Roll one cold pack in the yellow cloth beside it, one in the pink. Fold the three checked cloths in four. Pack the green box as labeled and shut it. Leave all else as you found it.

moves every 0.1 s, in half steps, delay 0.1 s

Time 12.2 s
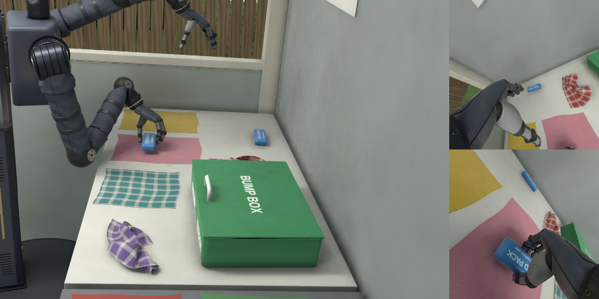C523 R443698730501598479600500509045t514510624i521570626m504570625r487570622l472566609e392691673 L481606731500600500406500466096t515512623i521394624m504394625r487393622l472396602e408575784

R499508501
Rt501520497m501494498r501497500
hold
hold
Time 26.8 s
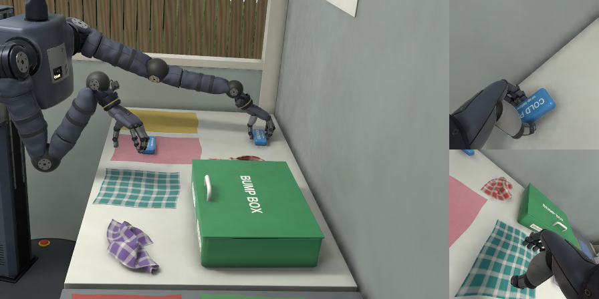C523 R434674659498600494598501482071t515504624i521590626m504590625r487590621l473590609e367690659 L550701769510599500401510500046t516489624i521428625m504427625r487428622l472430609e442642774

hold
Lm500505499l501502500
Lt500481497
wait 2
L500492500
L499484499
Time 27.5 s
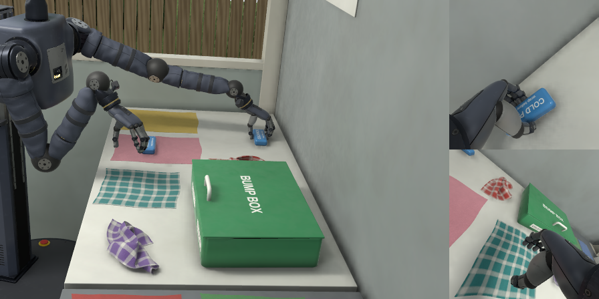C523 R434674659498600494598501482071t515504624i521590626m504590625r487590621l473590609e367690659 L550700769510599500401510501045t516488624i521428625m504428625r487428621l473431609e442642774

L497470500
L494460500500502500500
L492454500
L487458496
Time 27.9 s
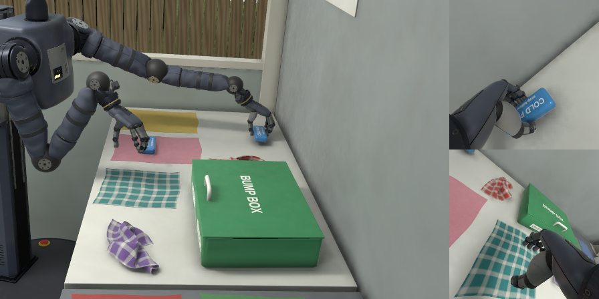C523 R434674659498600494598501482071t515504624i521590626m504590625r487590621l473590609e367690659 L549695769510599500401510501045t516488624i521428625m504428625r487428621l473431609e441643777

L486468497500502500500
L483478497500504500500
L477486497500506500500
L473490493499508501500l499501500
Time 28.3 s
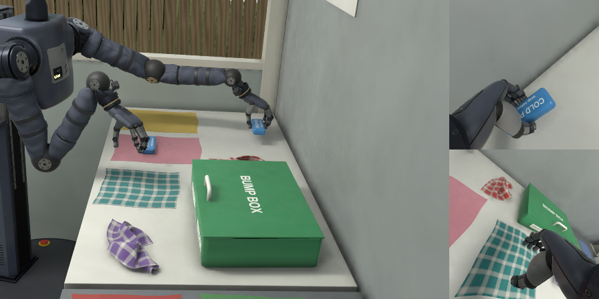C523 R434674659498600494598501482071t515504624i521590626m504590625r487590621l473590609e367690659 L545688768510599500401510503045t516488624i521428625m504428625r487428621l473431609e437647784

L466492492499510501500
L459492490500510500500
L453492490500510500500
L448494487500510500500e468518544
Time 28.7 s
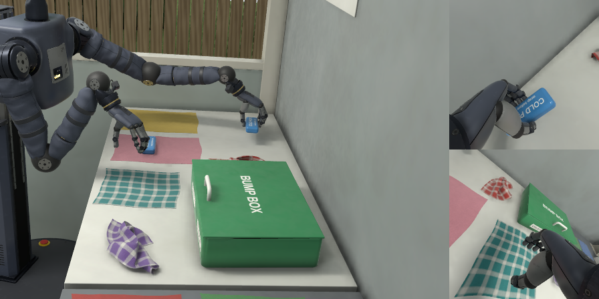C523 R434674659498600494598501482071t515504624i521590626m504590625r487590621l473590609e367690659 L539687767510599499401510509045t516488624i521428625m504428625r487428621l472431610e433651789

L442494484500510500500
L435494483499510501500
L428494482499510501500
L424494480499510501500
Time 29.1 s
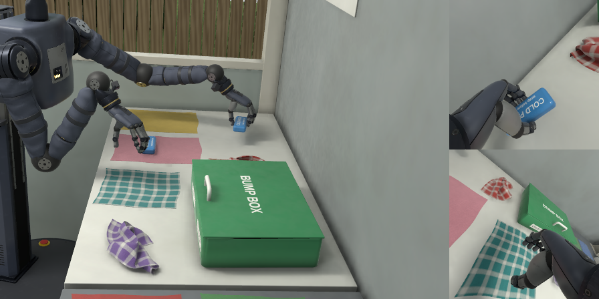C523 R434674659498600494598501482071t515504624i521590626m504590625r487590621l473590609e367690659 L527686764511599498402511516045t516488624i521428625m504428625r487428621l472431610e425655799

L418496477499510501500
L412496477500510500500
L408496476501510501500t499480497
L404496475500510503500
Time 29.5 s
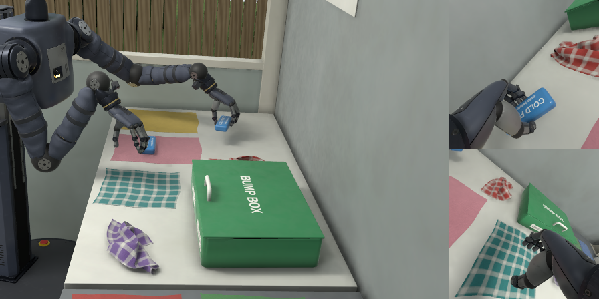C523 R434674659498600494598501482071t515504624i521590626m504590625r487590621l473590609e367690659 L509685759511599497403511523045t516488624i521428625m504428625r487428621l472431610e415658808

L397496473499510501500
L392498472499510501500
L395498472499510501500
L402498473500508503500
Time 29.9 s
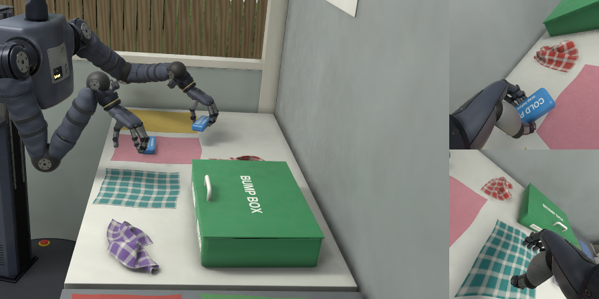C523 R434674659498600494598501482071t515504624i521590626m504590625r487590621l473590609e367690659 L488685753510599497405511530045t516488624i521428625m504428625r487428622l472431610e403659817

L422500479501506501500
L445500484500506500500
L470498493
hold
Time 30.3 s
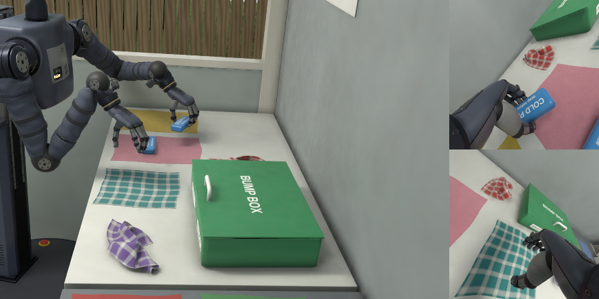C523 R434674659498600494598501482071t515504624i521590626m504590625r487590621l473590609e367690659 L471684749510599496407511535045t516488624i521428625m504428625r487428622l472431610e396658822

hold
hold
hold
Lt498480497i499511498l501501500
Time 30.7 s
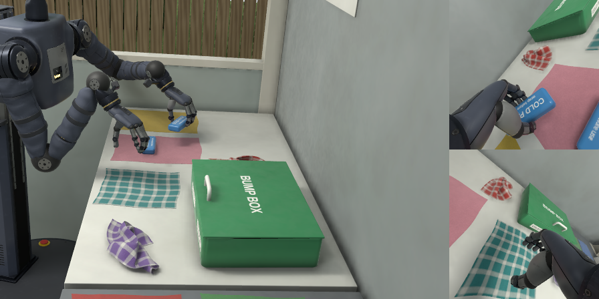C523 R434674659498600494598501482071t515504624i521590626m504590625r487590621l473590609e367690659 L470684748510599496407511536045t516488624i521428625m504428625r487428622l472431610e395658822

Le494524483
Le484550465
Le480562452
Le480562446
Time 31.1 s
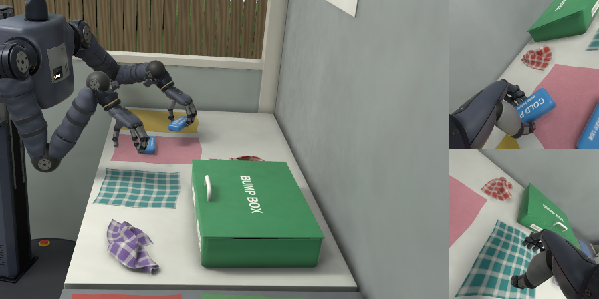C523 R434674659498600494598501482071t515504624i521590626m504590625r487590621l473590609e367690659 L470684748510599496407511536045t515488624i520428625m504428625r487428622l472431610e393663819

Le482560439
Le482558434
Le483554429
Le487548428
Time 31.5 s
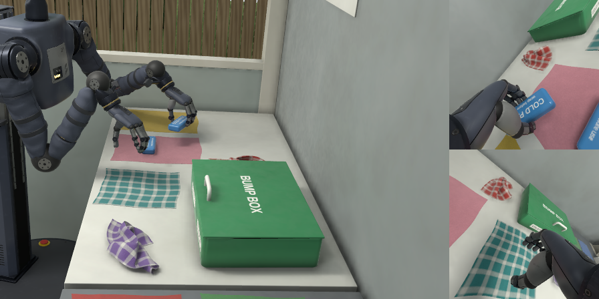C523 R434674659498600494598501482071t515504624i521590626m504590625r487590621l473590609e367690659 L470684748510599496407511536045t515488624i520428625m504428625r487428622l472431610e389676807

Le491532449
hold
L500500500
hold
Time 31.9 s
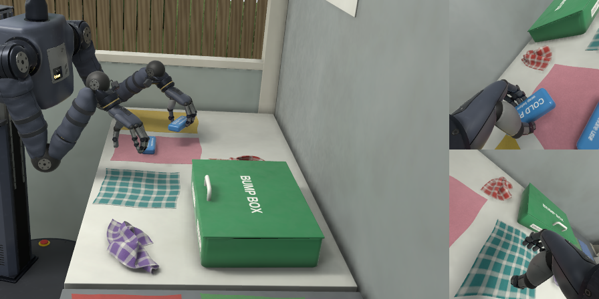C523 R434674659498600494598501482071t515504624i521590626m504590625r487590621l473590609e367690659 L470684748510599496407511536045t515488624i520428625m504428625r487428622l472431610e387683796

hold
hold
Lt500480497m500505498l499501500 B500500507
B500500521
R500500503 L499498501 B500500538
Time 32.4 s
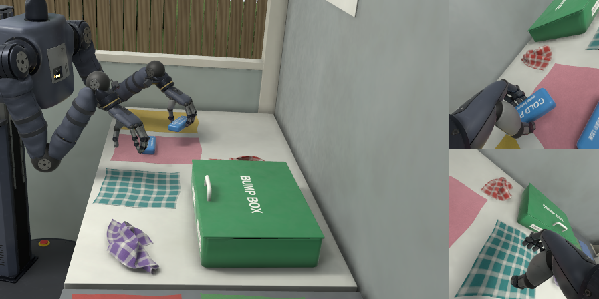C523 R434674659498600494599501483071t515504624i521590626m504590625r487590621l473590609e367690660 L469685749510599496407510535045t515488624i520428625m504428625r487428622l472431610e386682797

B500500552
L499498504 B500500563
B500500570
L499498501500498500500 B500500572
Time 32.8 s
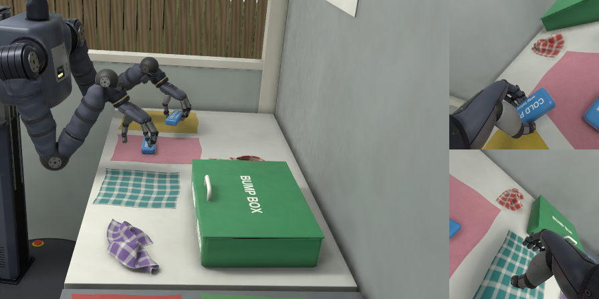C523 R440674674499600493600501497071t515504624i521590626m504590625r487590621l473590609e374690664 L462684767510599498403510522045t515488624i520428625m504428625r487428622l472432610e373682803

B500500570
B500500564
B500500554
L500500497 B500500540
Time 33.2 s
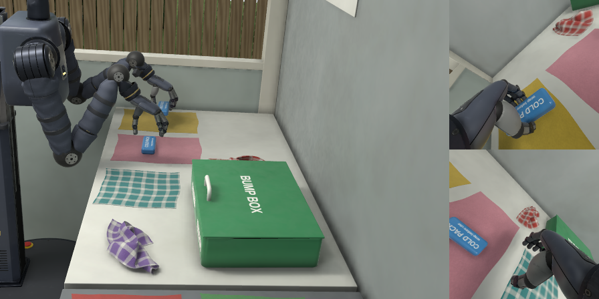C523 R445674695500600493598501517071t515504624i521590626m504590625r487590621l473590609e382690672 L447684792510599500401510500045t515488624i520428625m504428625r487428622l472432610e353682808

B500500524
L501498496
R501500496 L503498497
hold
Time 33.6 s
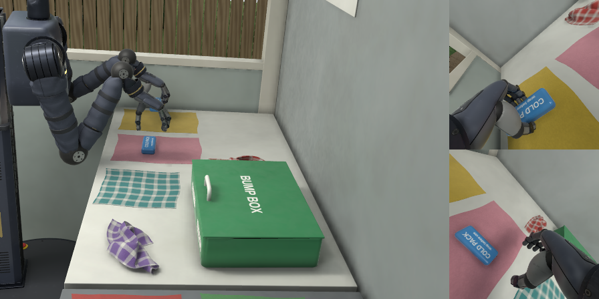C523 R446674704501600493597501526071t515504624i521590626m504590625r487590621l473590609e385690676 L440684800511599500401511492045t515488624i520428625m504428625r487428622l472432610e345683808

Lr501502500l500500499
L500498500500502500500
hold
hold
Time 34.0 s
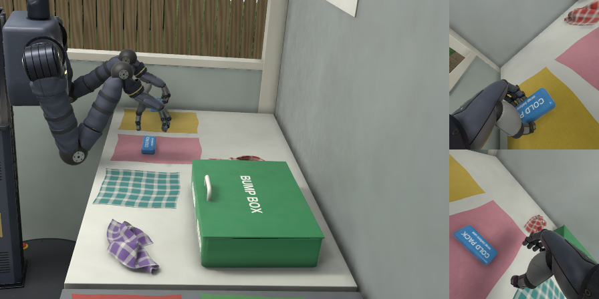C523 R446674704501600493597501525071t515504624i521590626m504590625r487590621l473590609e385690676 L441684800510599500401510493045t515488624i520428625m504428625r488428622l472431609e346682809

L497506503
L493516507
L490526510500498500500
L489532511
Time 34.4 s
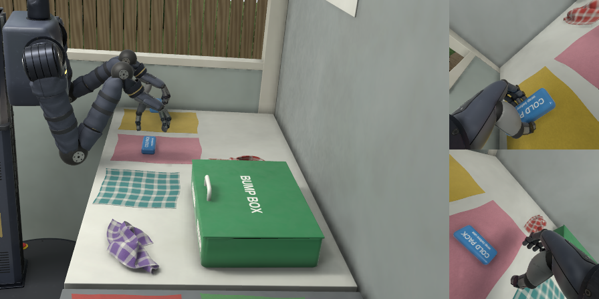C523 R446674704501600493597501525071t515504624i521590626m504590625r487590621l473590609e385690676 L440686800510599500401510493045t515488624i520428625m504428625r488428622l472431609e344683809

L490534510
L493534507
L496532504500498500500
L497528503
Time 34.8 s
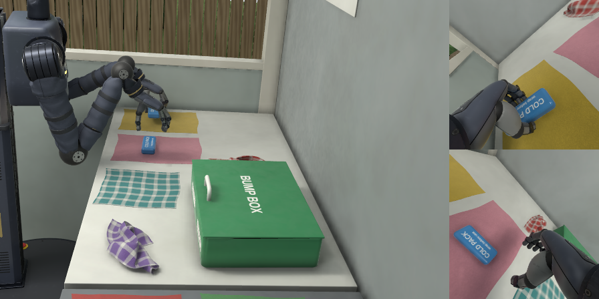C523 R446674704501600493597501525071t515504624i521590626m504590625r487590621l473590609e385690676 L438693803510599501401510493045t515488624i520428625m504428625r488428622l472431609e338683807

L499524501
L500520500
L499514499
L499506499
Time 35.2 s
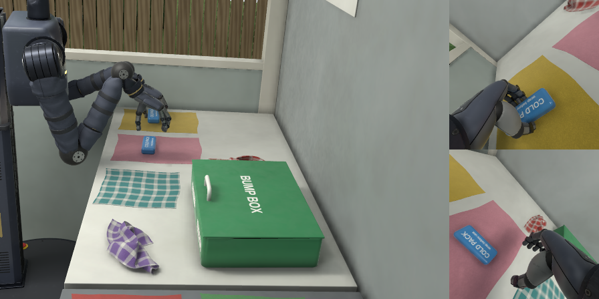C523 R446674704501600493597501525071t515504624i521590626m504590625r487590621l473590609e385690676 L438699803510599501401510492045t515488624i520428625m504428625r488428622l472431609e336684806

L500502500
L500500500
hold
hold
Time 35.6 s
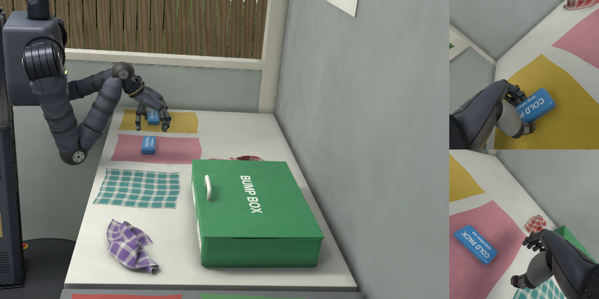C523 R446674704501600493597501525071t515504624i521590626m504590625r487590621l473590609e385690676 L438700803510599501401510492045t515488624i520428625m504428625r488428622l472431609e335684805

Lt500490499i500505499m500503499r500502500
Lt500499500i500501500m500501500r500501500
Lt500502500i500498500m500498500r500498500l500498500
Lt500502500i500497500m500497500r500497500l500497500
Lt500503500i500496500m500496500r500495500l500495500
Lt500506500i500489500m500490500r500488500l500488500
Lt500507500i500487500m500487500r500486500l500483501
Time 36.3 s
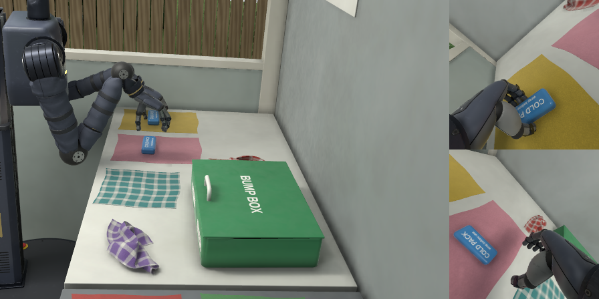C523 R446674704501600493597501525071t515504624i521590626m504590625r487590621l473590609e385690676 L438700803510599501401510492051t515491624i520425626m504425625r488425622l472428609e335684805

Lt500503500l501486501
hold
Lt500499500l501497499
hold
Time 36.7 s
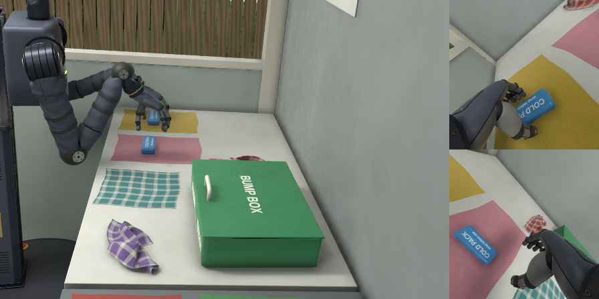C523 R446674704501600493597501525071t515504624i521590626m504590625r487590621l473590609e385690676 L438700803510599501401510492069t515496624i520412626m504412625r488411622l473411609e335684805

hold
L500494500
L500484500
L499472499
L500466497
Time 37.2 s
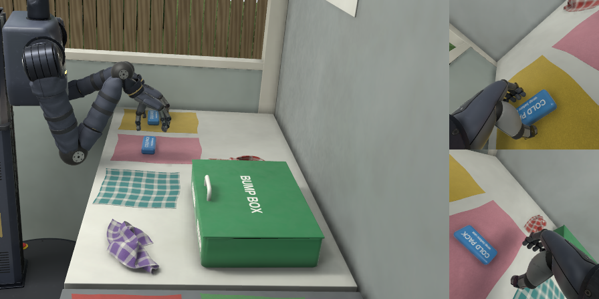C523 R446674704501600493597501525071t515504624i521590626m504590625r487590621l473590609e385690676 L438698803510599501401510492069t515496624i520412626m504412625r488411622l473409609e336684806

L499462496501502501500
L497460492500504503500
L493462479500504506500
L490466470499506507500
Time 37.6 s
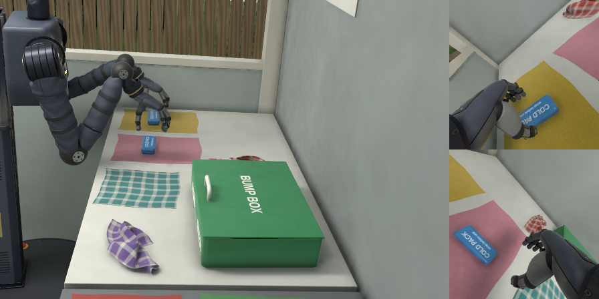C523 R446674704501600493597501525071t515504624i521590626m504590625r487590621l473590609e385690676 L437690802509600501401509493069t515496624i520412626m504412625r488411622l473409609e339683808

L489474469500506506500
L490482476501504504500
L494492486500502503500
hold
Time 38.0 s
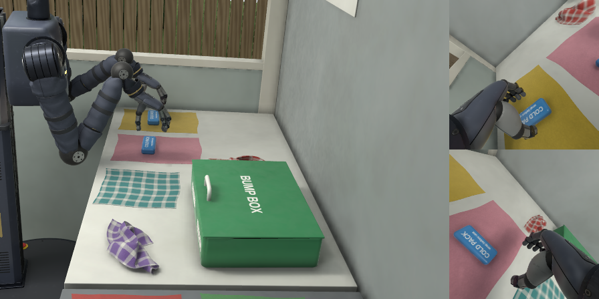C523 R446674704501600493597501525071t515504624i521590626m504590625r487590621l473590609e385690676 L435685796505600501400505497069t515496624i520412626m504412625r488411622l473409609e343682810

hold
hold
R500496500 L500496500
R500482500e500482500 L500482500e501486496
R500466500e499464499 L500466500e500466497
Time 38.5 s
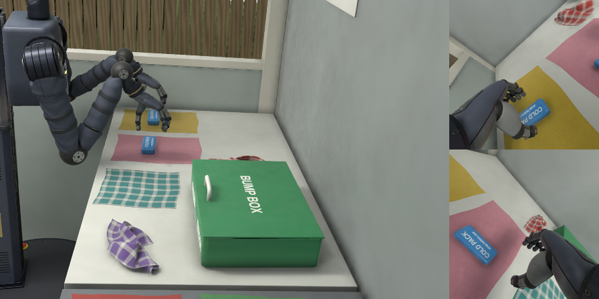C523 R446674704501600493597501525071t515504624i521590626m504590625r487590621l473590609e385690676 L435684795505600500400505497069t515496624i520412626m504412625r488411622l473409609e344682810

R500452500e501454501 L500452500e503454500
R499500499e493494496 L499500499e496494499
R500520500e499520499 L500520500e499520499
hold
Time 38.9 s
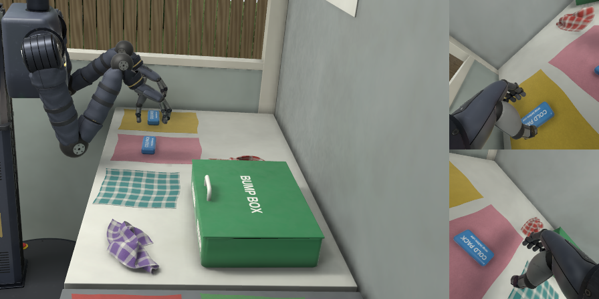C523 R446668704501600494597501525071t515504624i521590626m504590625r487590621l473590609e385684676 L435679796506600501400506497069t515496624i520412626m504412625r488411622l473409609e344676809

hold
hold
hold
R500500500
